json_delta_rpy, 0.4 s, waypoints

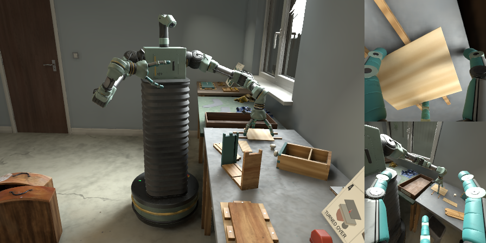R 416 -67 1200, -27 95 -13, 92 21 -34, 142, tips 0 -82 147, 71 41 147, -71 41 147. L 466 498 832, 0 0 -100, -97 25 0, 142, tips 0 88 142, 78 -44 142, -82 -46 140. Base. Camera 1774 -242 1365, -93 20 -31, 21 98 1

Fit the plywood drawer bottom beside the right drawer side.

{"right": {"position": {"x": 0.0, "y": 0.1, "z": 0.0}}, "left": {"position": {"x": -5.6, "y": -17.6, "z": -0.8}, "rotation": {"roll": 0.0, "pitch": 0.2, "yaw": 0.0}, "thumb": {"thumb_x": 0.0, "thumb_y": 0.6, "thumb_z": 0.4}, "index": {"index_x": -2.6, "index_y": 0.4, "index_z": 1.2}, "middle": {"middle_x": 4.5, "middle_y": 1.1, "middle_z": 2.3}}, "base": {"forward": 0.1, "left": -0.1, "turn_left": 0.0}}
